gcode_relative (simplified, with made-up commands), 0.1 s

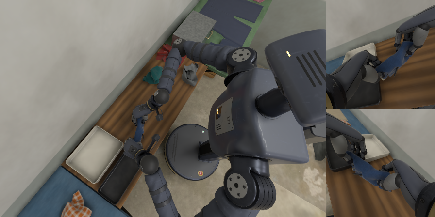R 462 5 94, -2 29 -96, 97 24 5, 1, tips 14 41 123, 24 59 125, 6 56 124, -10 43 56, -22 42 51. L 460 110 95, -2 -30 -95, -97 24 -5, 6, tips 16 -40 122, 21 -60 124, 4 -62 125, -12 -58 121, -28 -60 109. Base. Camera 352 218 876, 0 -38 -92, -99 -16 7

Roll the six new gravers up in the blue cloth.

T1 G91 G1 X0.0 Y0.0 Z0.0 A0.0 B0.0 C0.0 S0.0
T2 G91 G1 X0.0 Y0.0 Z0.0 A0.0 B0.0 C0.0 S5.3
M100 (base) 2.2 0.0 0.8
